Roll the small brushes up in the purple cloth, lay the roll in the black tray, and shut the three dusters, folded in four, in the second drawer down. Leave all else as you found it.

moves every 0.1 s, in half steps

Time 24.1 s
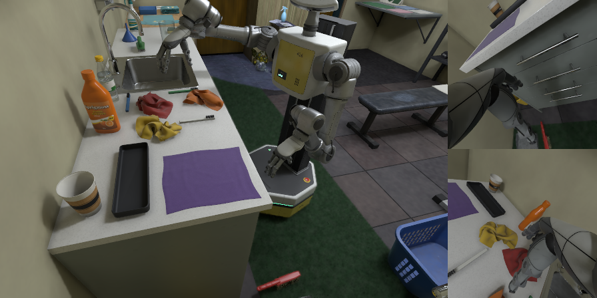C542 R452593479500600500417500444104t509490633i525612635m507613635r489613631e464580575 L560674420500600500583500556104t509510633i525388635m506387635r489387631e626691464

R501500502 L501502502
E496490
E485468
E473442
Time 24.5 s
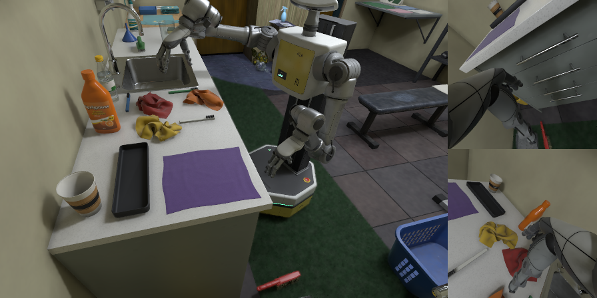C542 R452593479500600500417500444104t509490633i525612635m507613635r489613631e464579575 L560674420500600500583500556104t509510633i525388635m506387635r489387631e626691464

E467428
E471436
hold
hold
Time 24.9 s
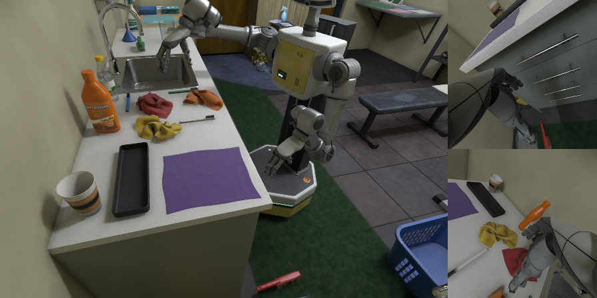C542 R452593479500600500417500444104t509490633i525612635m507613635r489613631e464579575 L560674420500600500583500556104t509510633i525388635m506387635r489387631e626691464

hold
hold
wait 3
E494501
E474503
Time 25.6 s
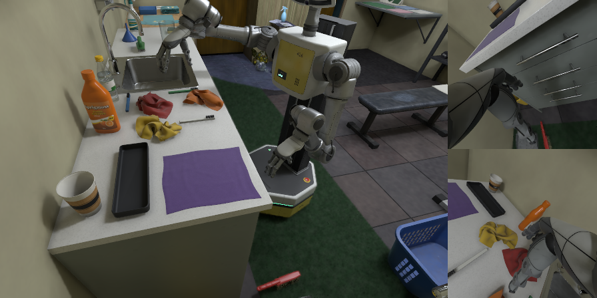C542 R452593479500600500417500444104t509490633i525612635m507613635r489613631e464579575 L560674420500600500583500556104t509510633i525388635m506387635r489387631e626691464

E443506
E408509
E379512
E361514
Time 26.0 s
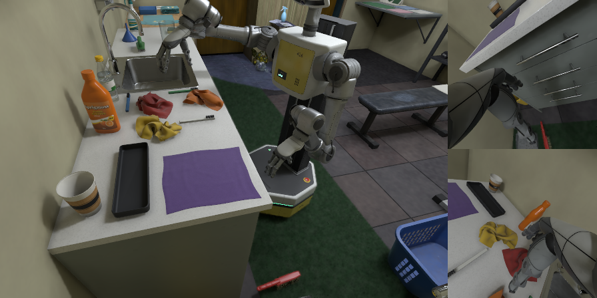C542 R452593479500600500417500444104t509490633i525612635m507613635r489613631e464579575 L560674420500600500583500556104t509510633i525388635m506387635r489387631e626691464

E356514
E365513
E387511
E421508
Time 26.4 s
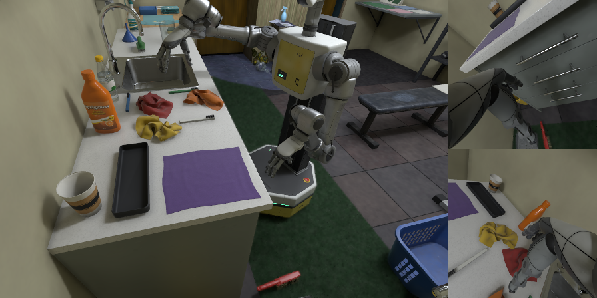C542 R452593479500600500417500444104t509490633i525612635m507613635r489613631e464579575 L560674420500600500583500556104t509510633i525388635m506387635r489387631e626691464

R502502502
hold
hold
hold
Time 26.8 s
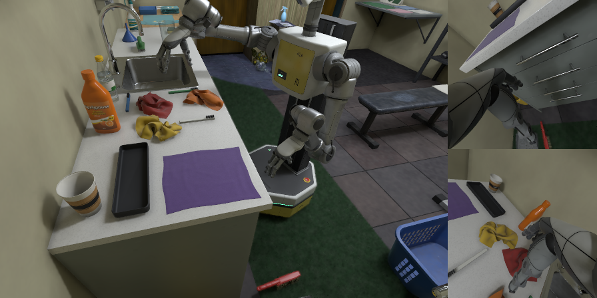C542 R452593479500600500417500444104t509490633i525612635m507613635r489613631e464580575 L560674420500600500583500556104t509510633i525388635m506387635r489387631e626691464

hold
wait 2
R502498501 L502498501
R502490501e501488496 L502490501e494488493
R502478501e501474496 L500478500e494474493
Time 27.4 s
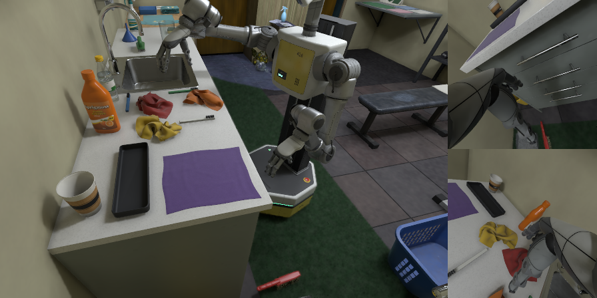C542 R452592479500600500417500444104t509490633i525612635m507613635r489613631e464579575 L560673420500600500583500556104t509510633i525388635m506387635r489387631e626691463

R502466501e501462498 L500468500e495462495
R502456501e501454496 L502458501e492456492
R502446501e502448493 L502448501e486452487
R502448501e503448495 L501448502e486452487
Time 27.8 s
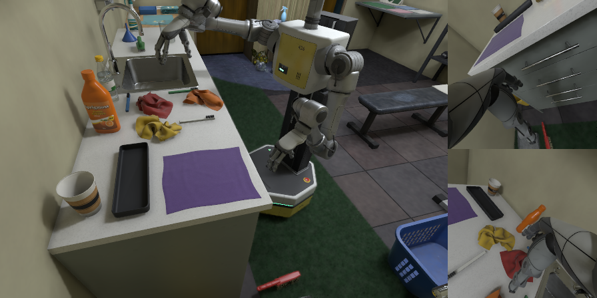C542 R452583479500600500417500444104t509490633i525612635m507613635r489613631e464570574 L560664420500600500583500556104t509510633i525388635m506387635r489387631e625682463

R502454501e501452496 L501454502e489454491
R502458501e501456496 L501458502e492456492
R502462501e501458496 L500462500e495456495
R502460501e499456498 L502460499e495454495
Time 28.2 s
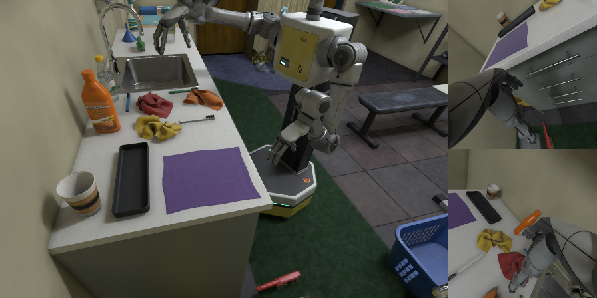C542 R452573479500600500417500444104t509490633i525612635m507613635r489613631e464561574 L560654420500600500583500556104t509510633i525388635m506387635r489387631e625673462

R503456503e501452498 L502456501e492454494
R501456504e501454498 L502458501e494454493
R501458502e501456496 L501458502e494454493
R502460501e501456496 L501460502e495454495
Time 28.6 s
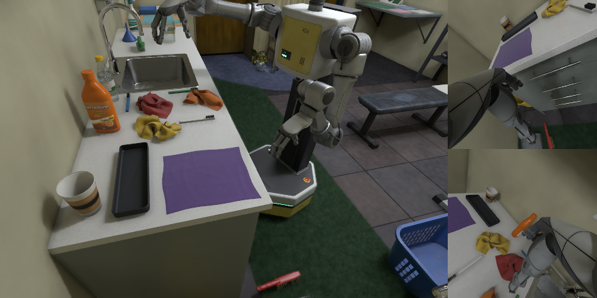C542 R452564479500600500417500444104t509490633i525612635m507613635r489613631e464552574 L560645420500600500583500556104t509510633i525388635m506387635r489387631e625664462

R502458501e501454496 L501458502e495454495
R502456501e501452496 L502456501e492454494
R502454501e501452496 L502456501e492454492
R502460501e501456498 L502462501e495456495
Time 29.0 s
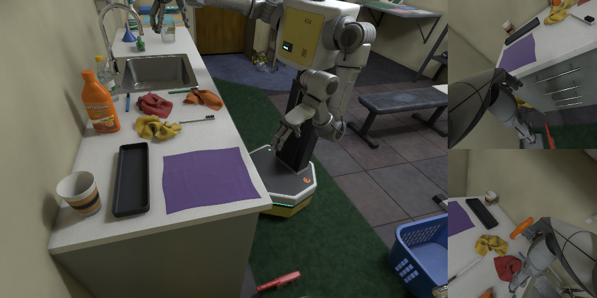C542 R452555479500600500417500444104t509490633i525612635m507613635r489613631e464542574 L560636420500600500583500556104t509510633i525388635m506387635r489387631e625655462

R502470501e499462498 L501470502e501458502
R502482501e499472498 L501482502e503468503
hold
hold
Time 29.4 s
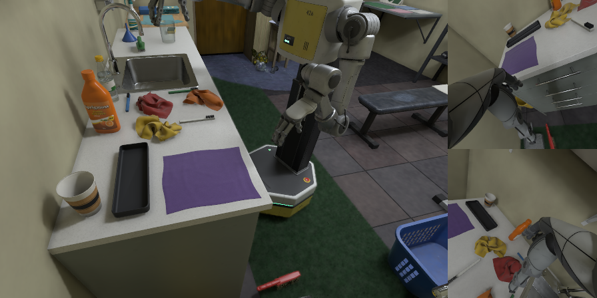C542 R452550479500600500417500444104t509490633i525612635m507613635r489613631e464537575 L560631420500600500583500556104t509510633i525388635m506387635r489387631e626649464

L502500499
hold
hold
B500501499
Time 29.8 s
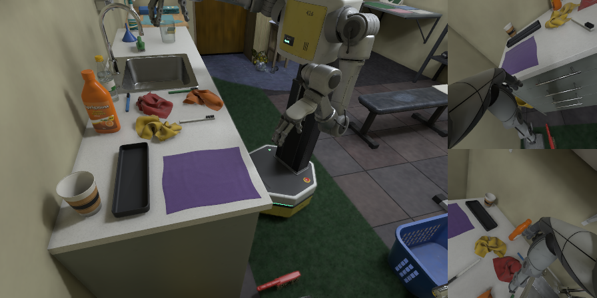C542 R452550478500600500417500444104t509490633i525612635m507613635r489613631e464537575 L560631420500600500583500556104t509510633i525388635m506387635r489387631e626649463

B503508495
B507519487
B511531479
B515541472
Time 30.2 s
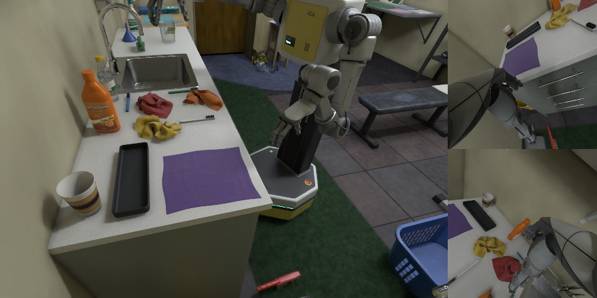C542 R451550478500600500416500447104t509490633i525612635m507613635r489613631e467537572 L557631416500600500585500553104t509510633i525388635m506387635r489387631e625649456

R506500492 B519550466
B521556461
B523561458
B524562457
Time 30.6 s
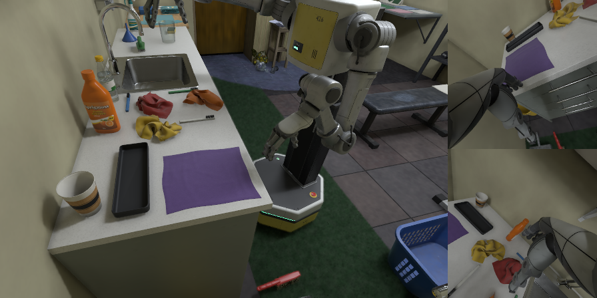C542 R450550471500600500410500456104t509490633i525612635m507613635r489613631e476537564 L549631398500600500590500544104t509510633i525388635m506387635r489387631e620649431

B524562457
B522559460
B520555463
B518547468
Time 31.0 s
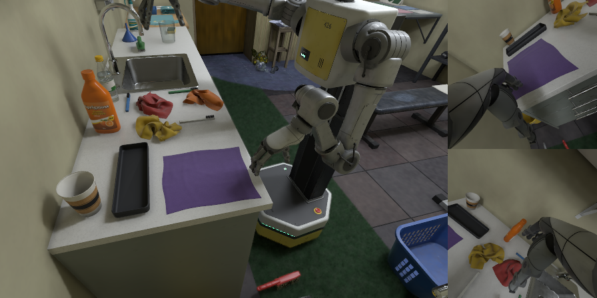C542 R447550464500600500406500467104t509490633i525612635m507613635r489613631e484537554 L537632380500600500594500533104t509510633i525388635m506387635r489387631e612649405

B514537474
B510527482
B505515490
hold
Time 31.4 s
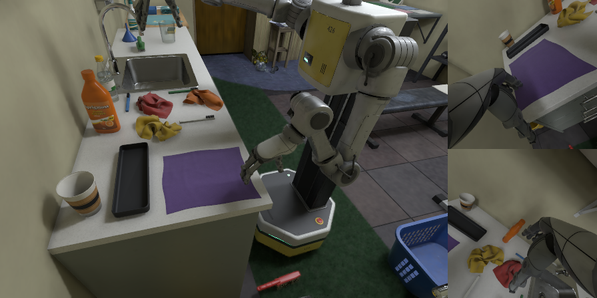C542 R445550461500600500404500472104t509490633i525612635m507613635r489613631e487537549 L530632371500600500596500528104t509510633i525388635m506387635r489387631e606649393

hold
hold
hold
hold
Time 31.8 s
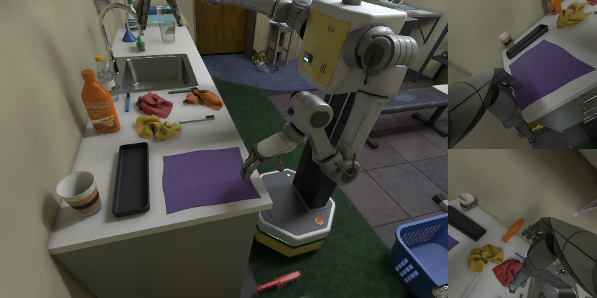C542 R446550462500600500404500472104t509490633i525612635m507613635r489613631e487537549 L530631372500600500596500528104t509510633i525388635m506387635r489387631e606649393

hold
hold
hold
E502500
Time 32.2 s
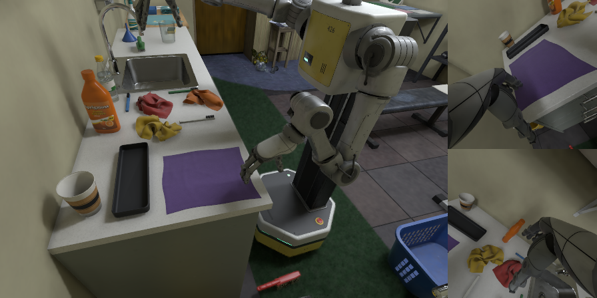C542 R446550461500600500404500472104t509490633i525612635m507613635r489613631e487537549 L530631372500600500596500528104t509510633i525388635m506387635r489387631e606649393

E518503
E547507
E582511
E611515
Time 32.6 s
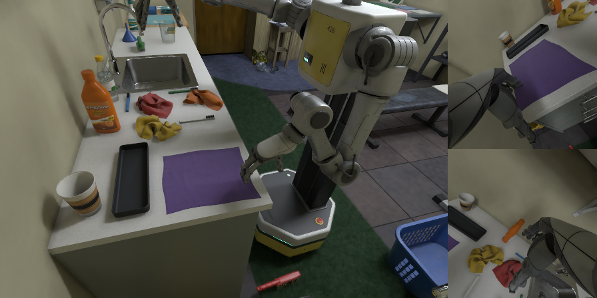C542 R446550461500600500404500472104t509490633i525612635m507613635r489613631e487537549 L530631372500600500596500528104t509510633i525388635m506387635r489387631e606649393

E626517
E624516
E603514
E568509
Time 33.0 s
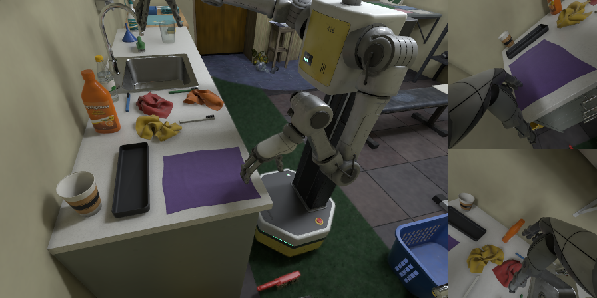C542 R446550461500600500404500472104t509490633i525612635m507613635r489613631e487537549 L530631372500600500596500528104t509510633i525388635m506387635r489387631e606649393

hold
hold
hold
hold
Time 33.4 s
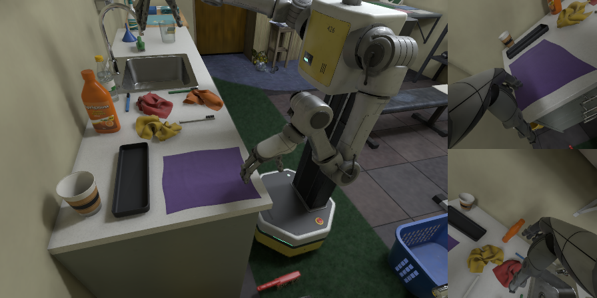C542 R446550461500600500404500472104t509490633i525612635m507613635r489613631e487537549 L530631372500600500596500528104t509510633i525388635m506387635r489387631e606649393

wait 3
Ri499500500m500496500
Ri497500500m499475496r499483501
Ri494500500m499446477r499454491
Ri493500499m500444458r500434460
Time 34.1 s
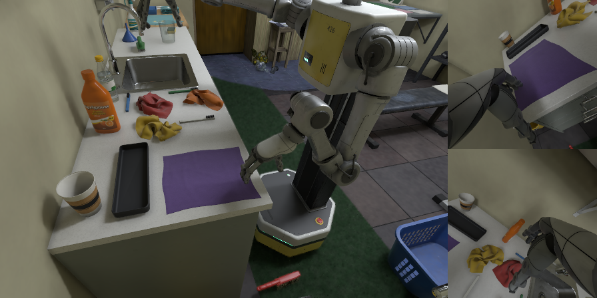C542 R446550461500600500404500472091t509490633i522612635m506583629r488592631e487537549 L530631372500600500596500528104t509510633i525388635m506387635r489387631e606649393

Rm501466454r501452443
Rm501488473r502480453
Rm501497490
Rm500498494r501500494
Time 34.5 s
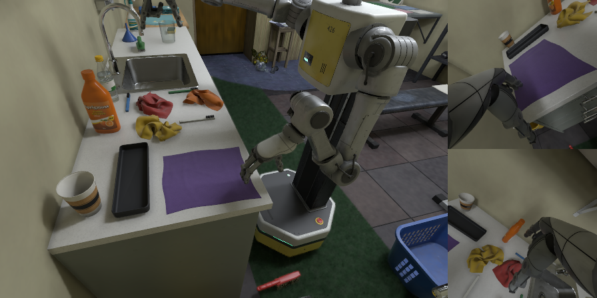C542 R446550461500600500404500472074t509490633i517612634m507548585r489544573e487537549 L530631372500600500596500528104t509510633i525388635m506387635r489387631e606649393

Rr500500498
R504502501t500503501i499493502
R506512501500494500500t501507501i499490502
R510526502500486500500t502510501i500488501
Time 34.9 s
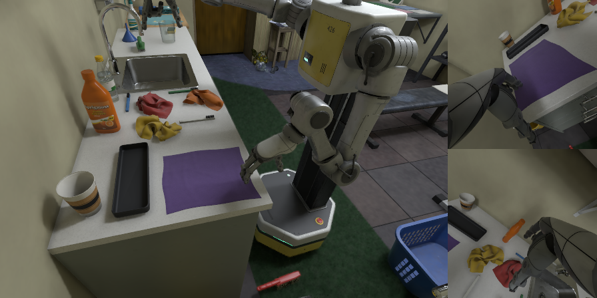C542 R446551461500600500404500471067t509493634i516606636m506547580r489544571e487538549 L530631372500600500596500528104t509510633i525388635m506387635r489387631e606649393

R516544503500478500500t502510500i500489500
R520558504500472500500t501509499i500490497
R522566502500468500500t502509498i500490494
R522566502498468500500t502509495i500490491
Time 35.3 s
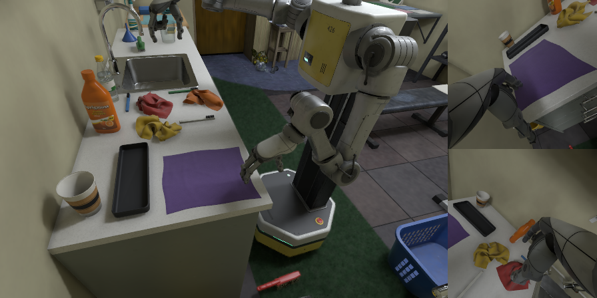C542 R449562462500600501412500453047t511506633i516591633m506547580r489544571e488545555 L530631372500600500596500528104t509510633i525388635m506387635r489387631e606649393

R522564502498468500500t502510492i500491491
R522564502500468500500t503510490i501491494
R522566500500468500500t502510493i501491497
R522566500500468498500t502509496i501490499
